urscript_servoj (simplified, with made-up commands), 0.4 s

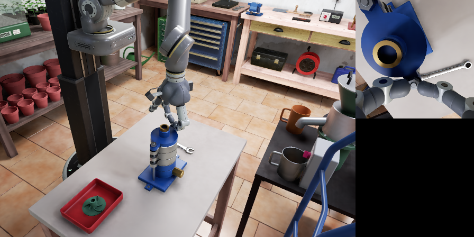R joints -10 63 -62 90 39 77 127, 595 -296 182, 1 0 -100, -82 57 -1, 9, tips 0 -19 158, 30 114 166, 0 14 160, -30 113 166. Torso joints 881. Camera 889 -948 713, -32 75 -58, 90 42 5
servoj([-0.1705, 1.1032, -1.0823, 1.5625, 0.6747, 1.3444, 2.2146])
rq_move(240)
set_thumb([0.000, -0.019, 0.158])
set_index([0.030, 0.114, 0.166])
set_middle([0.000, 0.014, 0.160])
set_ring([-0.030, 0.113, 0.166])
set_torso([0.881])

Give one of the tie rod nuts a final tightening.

servoj([-0.2066, 1.1837, -1.1811, 1.5531, 0.7329, 1.4448, 2.6368])
rq_move(255)
set_thumb([0.000, -0.018, 0.158])
set_middle([0.000, 0.013, 0.159])
